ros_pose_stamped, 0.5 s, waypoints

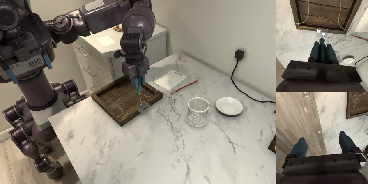R 582 13 360, 0 0 -100, 0 100 0, 94. L 649 346 172, 1 0 -100, -1 100 0, 22. Camera 1215 3 694, -65 39 -66, 58 81 -10
right_pose: {position: {x: 0.5818, y: 0.0134, z: 0.3605}, orientation: {x: 0.000, y: 1.000, z: 0.000, w: 0.000}}
right_gripper: {position: 0.0940}
left_pose: {position: {x: 0.6493, y: 0.3464, z: 0.1724}, orientation: {x: -0.004, y: 1.000, z: 0.000, w: 0.005}}
left_gripper: {position: 0.0220}

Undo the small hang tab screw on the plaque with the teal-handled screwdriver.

right_pose: {position: {x: 0.5822, y: 0.0135, z: 0.3598}, orientation: {x: 0.000, y: 1.000, z: 0.000, w: 0.000}}
left_pose: {position: {x: 0.6488, y: 0.3460, z: 0.1715}, orientation: {x: 0.525, y: 0.851, z: 0.001, w: 0.002}}
left_gripper: {position: 0.0000}
